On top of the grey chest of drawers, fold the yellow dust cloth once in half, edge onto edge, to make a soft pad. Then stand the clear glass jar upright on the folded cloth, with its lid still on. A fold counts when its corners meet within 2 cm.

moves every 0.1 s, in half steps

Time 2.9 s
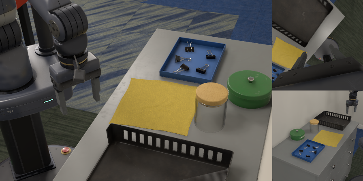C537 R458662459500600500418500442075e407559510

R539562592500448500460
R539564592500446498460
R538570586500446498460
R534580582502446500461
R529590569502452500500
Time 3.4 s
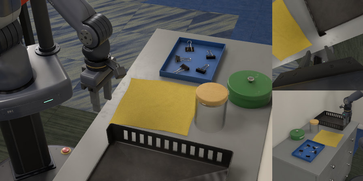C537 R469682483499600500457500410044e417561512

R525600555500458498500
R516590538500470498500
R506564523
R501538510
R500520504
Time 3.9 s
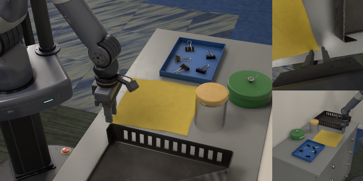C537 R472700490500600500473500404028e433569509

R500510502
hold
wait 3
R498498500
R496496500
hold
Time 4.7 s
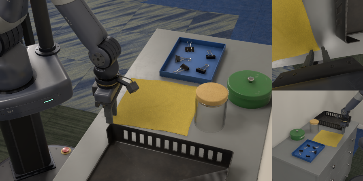C537 R472701490500600500473500404028e434569508

hold
hold
R498502502
R500506502502500500500
R500510504
R498510504502500498500
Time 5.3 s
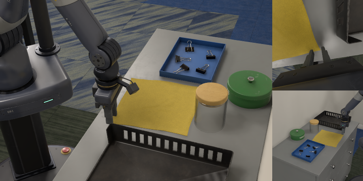C537 R472702491500600501473501404028e435570508

R498510502
R498510500
R498510500
R498510500
R498510500
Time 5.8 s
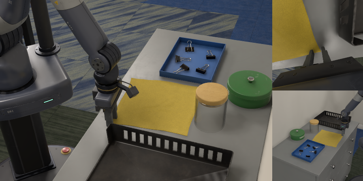C537 R472705491501600501473502404028e437572507

R498500500
hold
R498500500
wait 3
R498502500
R498504502500500500492
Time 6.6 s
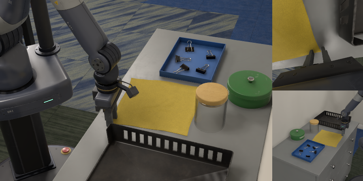C537 R472705491501600502473502404028e437572507

R498504504
R500504504500500500490
R499504506500500500490
R499504506500500500493
R499504506498500502495
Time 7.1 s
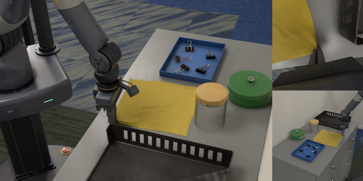C537 R472705493501600502473502404003e437572507

R499504506
R499504506500500500500
hold
hold
R496488504498500502500
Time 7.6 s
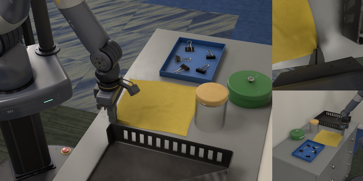C537 R473705493500600501473501404003e437572508

R493468507494500501500
R494442518490500501500
R495426532488500503500
R505438553487500505500
R517462570487500505500
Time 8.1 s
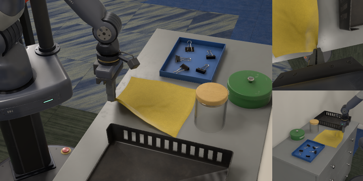C537 R473690503497600491473490404003e427564519

R527482579487500505500
R530492583488500503500
R530498583488502503500
R528498581488502503500
R524498567490500503500
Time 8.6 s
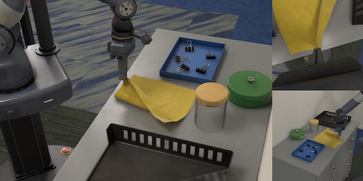C537 R481688525494597478473477406003e431565532

R517500550494500503500
R511500529496500502500
R506500517
hold
R500498502
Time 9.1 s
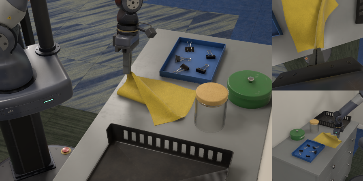C537 R483688531493597475473474407003e434567537

hold
hold
hold
R499504514494504501500
R499508530487508505500
R502518538483512506500
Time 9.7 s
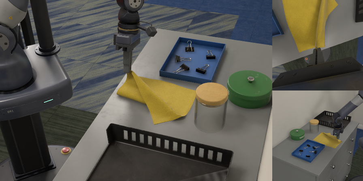C537 R484689535491595471471470409003e436569540

R506528539481514508500
R507540531481514508500
R508544523481512506500
R507538515483510504500
R503528510489508505500
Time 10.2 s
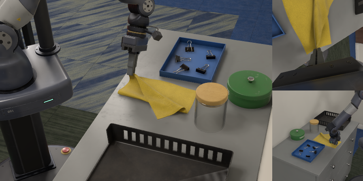C537 R486699543480588457463452420003e449581551

R502518504
R500510500498502500511
hold
hold
hold
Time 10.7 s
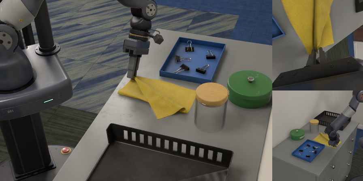C537 R486702543478586455462450422014e452584552

R498494500502500500504
R502470504
R508448503502502498510
R519450468507520489500
R529468424514540481500
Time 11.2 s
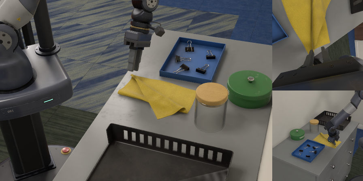C537 R488694542479589459455454424028e448579548

R534486397520550478500
R534500393520550476500
R533504391519550474500
R532506393519550474500
R532516393519550474500
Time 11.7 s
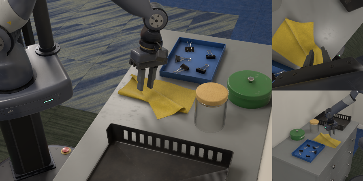C537 R499693513487598486416481449028e447576525

R530526400516546477500
R523526424514536481500
R512522455509524487500
R506514475505514492500
R503508486500506496500
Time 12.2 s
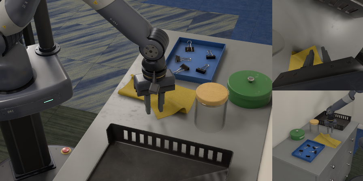C537 R504699495499600500403499476028e449580511

R500502496500502498500
R498500500
hold
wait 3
R498498502
hold
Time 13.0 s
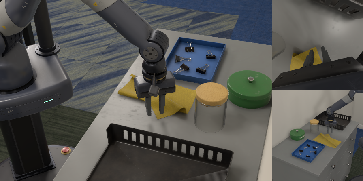C537 R505700494500600500403500476028e449580511

R498498502
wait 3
R502502502
R506504503
R506506505500500498500
R506506505
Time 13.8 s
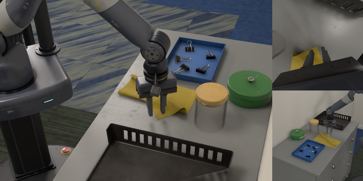C537 R506701495500600500403500476028e450581511

R506506505
R508506503500498498500
R508506503
R506506505
R502508502
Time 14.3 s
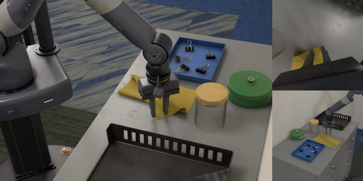C537 R508703496501600500403501476028e452583511

R498508500
R498508500
R498510502
R498510502
R498498500
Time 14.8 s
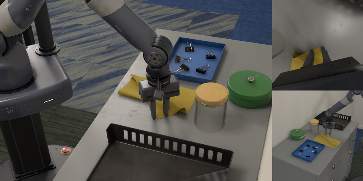C537 R508705496502600500403502476027e453584511

hold
R498500500
hold
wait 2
R498502500
R498504500500500500492
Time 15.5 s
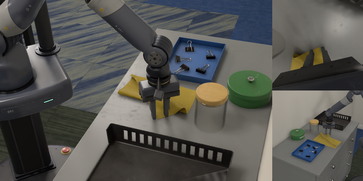C537 R508705496501600500403502476028e453584511

R500504502
R502504502500500500485
R502504502
R502504502500500502494
R504504502500500502495
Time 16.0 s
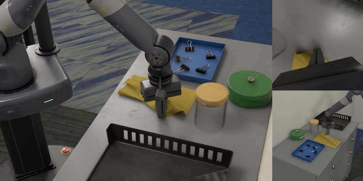C537 R510705496502600500403502476003e454584511

R504504502500500500500
hold
hold
hold
R499492506498490504500
R500476516495478506500
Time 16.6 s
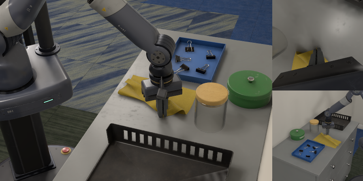C537 R510705496501600500403501475003e454585512

R505458529493462509500
R512450541491450513500
R523456552489446513500
R531466555489446513500
R537476558489446515500
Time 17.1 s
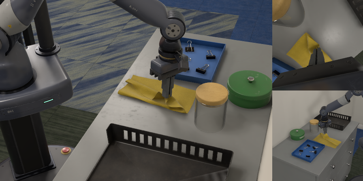C537 R515694509492599489425487435003e454583522

R541486556489448515500
R534494547491456511500
R525496535495466508500
R516498522498478504500
R509500513498488502500
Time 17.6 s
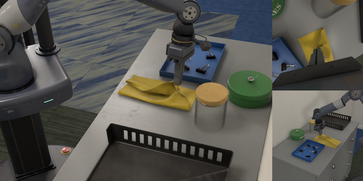C537 R524692520489597478456475414002e460588531

hold
hold
hold
hold
hold
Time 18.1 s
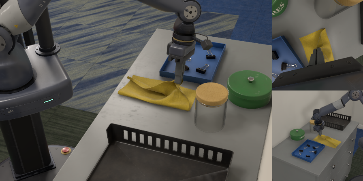C537 R524692521489597477458474413002e460589531

R498498498
hold
hold
hold
R512504505490498501500
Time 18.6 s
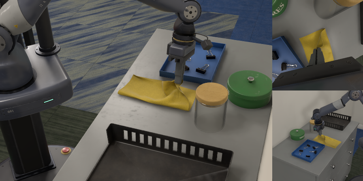C537 R524692520489597477458475413002e460589531

R527510511480496500500
R537516512474496501500
R539520510470494501500
R540526506468494501500
R534528503470494499500
